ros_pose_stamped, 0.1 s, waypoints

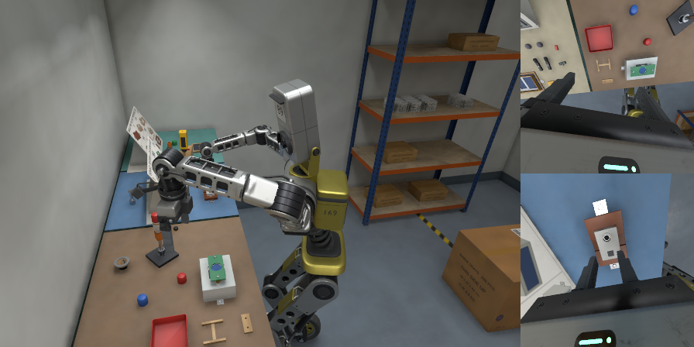R 508 -353 63, 0 0 -100, -94 -34 0, 35. L 363 415 397, 0 0 -100, 0 -100 0, 110. Base. Camera 56 1101 991, 11 -86 -49, -99 -14 2
right_pose: {position: {x: 0.5085, y: -0.3528, z: 0.0625}, orientation: {x: -0.818, y: 0.575, z: 0.000, w: 0.002}}
right_gripper: {position: 0.0354}
left_pose: {position: {x: 0.3635, y: 0.4151, z: 0.3973}, orientation: {x: -1.000, y: -0.001, z: 0.000, w: 0.000}}
left_gripper: {position: 0.1100}
base: {forward: 0.0000, left: 0.0000, turn_left: 0.000}

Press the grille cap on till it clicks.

right_pose: {position: {x: 0.5091, y: -0.2660, z: 0.1043}, orientation: {x: -0.818, y: 0.575, z: 0.003, w: 0.001}}
left_pose: {position: {x: 0.3636, y: 0.4155, z: 0.3969}, orientation: {x: -1.000, y: -0.001, z: 0.000, w: 0.000}}
base: {forward: 0.0000, left: 0.0000, turn_left: 0.001}
